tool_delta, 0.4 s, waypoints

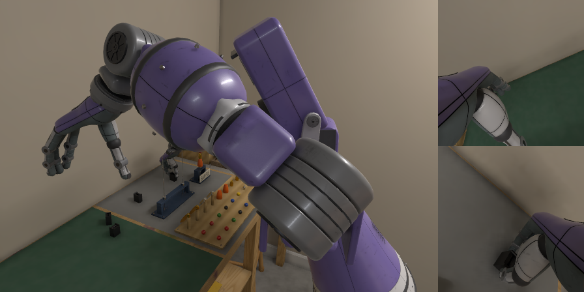R -195 682 1296, 26 96 3, -81 20 55, 15, tips 15 24 124, 15 64 125, 6 43 71, -10 40 63. L -208 248 487, 0 100 0, 97 0 -22, 96, tips 15 12 123, 21 -106 124, 4 -106 125, -13 -107 122. Base. Camera 711, 1 38 92, 100 -3 0

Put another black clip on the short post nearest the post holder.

R493493466500500500485t501509498i501491498m500500496r500500497 L500500500 B500500500
